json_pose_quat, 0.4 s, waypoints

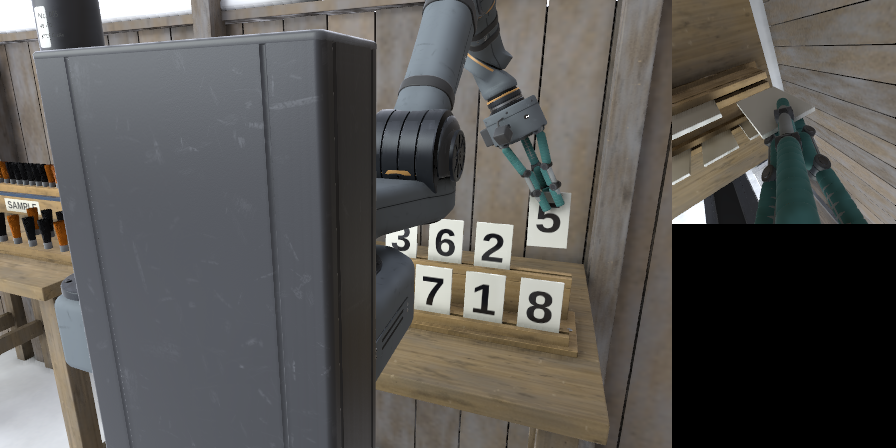R 597 -239 247, 0 -46 -89, 50 -77 40, 13. Base. Camera -374 -227 462, 88 40 -27, 41 -91 -2
{"arm": {"position": [0.597, -0.239, 0.247], "rotation": [0.230, 0.938, 0.252, -0.063], "gripper": 0.013}, "base": [0.000, 0.000, 0.000]}

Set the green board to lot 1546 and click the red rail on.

{"arm": {"position": [0.582, -0.185, 0.326], "rotation": [0.231, 0.938, 0.251, -0.066], "gripper": 0.000}}
